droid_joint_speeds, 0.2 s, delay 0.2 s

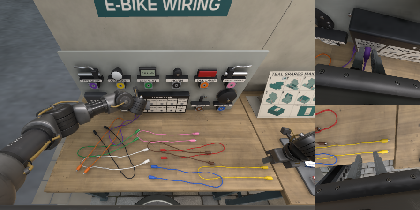R joints 8 77 -30 118 -70 -24 -68, 324 -490 954, 10 1 -99, 10 -99 0, 28. L joints 56 15 -81 74 -38 -58 -68, 658 96 921, 63 3 -78, 0 -100 -4, 19. Torso joints 905. Base. Head 0 52. Camera 126 -1 1595, 62 0 -78, 0 -100 0

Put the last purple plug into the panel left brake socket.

[-0.01, 0.01, 0.00, 0.01, 0.00, 0.00, 0.01, 0.74, -0.04, 0.07, 0.17, 0.27, -0.28, -0.20, 0.15, 0.75, 0.000, 0.000, 0.000, 0.00, 0.00, 0.00]
